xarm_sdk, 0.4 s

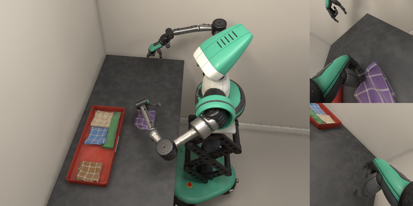R 420 -423 1020, 0 1 -100, 98 17 0, 47, tips 15 4 124, 15 89 125, 6 43 74, -10 40 66, -21 39 59. L 426 -21 899, 0 0 -100, -9 100 0, 0, tips 14 -40 123, 16 -56 124, 7 -45 63, -10 -43 56, -22 -42 51. Base. Camera 229 1108 2229, 8 -67 -74, -99 -12 0
right.set_servo_cartesian([420.4, -423.0, 1020.1, 179.9, -0.5, 100.0])
right.set_gripper_position(413)
right.move_thumb(15.1, 4.5, 124.4)
right.move_index(14.8, 88.9, 125.3)
right.move_middle(6.5, 43.3, 74.4)
right.move_ring(-9.8, 40.1, 66.1)
right.move_little(-21.1, 39.2, 59.3)
left.set_servo_cartesian([426.4, -21.1, 898.6, -179.9, 0.0, -174.9])
left.set_gripper_position(0)
left.move_thumb(14.3, -40.3, 122.7)
left.move_index(16.2, -55.8, 124.2)
left.move_middle(6.8, -45.2, 63.1)
left.move_ring(-9.9, -42.7, 56.1)
left.move_little(-21.8, -41.9, 51.0)
base.move(0.0, 0.0, 0.0)

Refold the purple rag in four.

right.set_servo_cartesian([420.3, -422.8, 1020.1, 179.9, -0.5, 100.0])
right.set_gripper_position(415)
right.move_thumb(15.1, 4.7, 124.3)
right.move_index(14.8, 89.1, 125.2)
right.move_middle(6.4, 42.9, 73.6)
right.move_ring(-9.9, 40.1, 65.6)
right.move_little(-20.9, 39.2, 59.3)
left.set_servo_cartesian([425.3, -4.8, 943.9, -180.4, -0.4, -174.1])
left.move_thumb(16.4, -49.2, 119.7)
left.move_index(17.9, -45.2, 120.1)
left.move_middle(6.8, -45.1, 63.5)
left.move_ring(-10.0, -42.8, 55.8)
left.move_little(-21.4, -42.0, 51.0)
base.move(0.1, 0.0, 0.0)
